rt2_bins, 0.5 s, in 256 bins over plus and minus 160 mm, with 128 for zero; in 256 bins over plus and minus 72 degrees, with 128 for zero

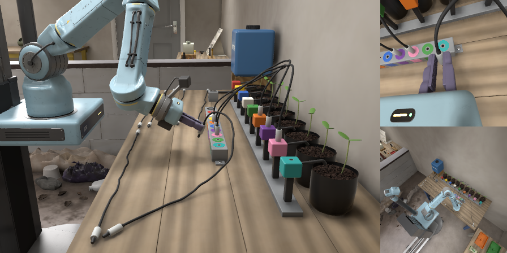R 547 -271 92, 88 -1 -48, -1 -100 0, 11. Base. Camera 529 -1087 359, 0 95 -31, 100 0 -1

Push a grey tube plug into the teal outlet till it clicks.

0 158 128 121 128 111 128 254 128 128 128
